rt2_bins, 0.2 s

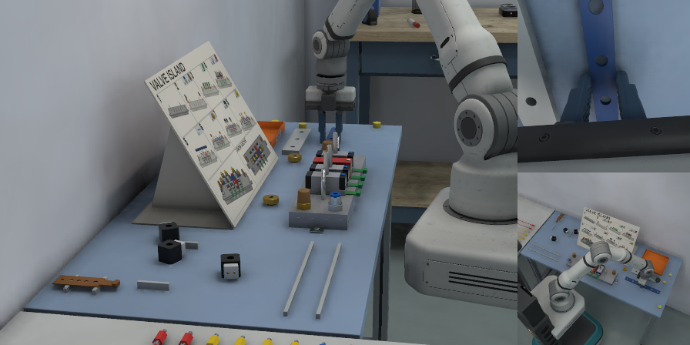R 487 -332 13, 0 0 -100, -98 -21 0, 25. Camera -178 1516 566, 40 -86 -31, -91 -41 -2

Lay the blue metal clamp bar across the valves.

0 128 128 142 128 128 128 255
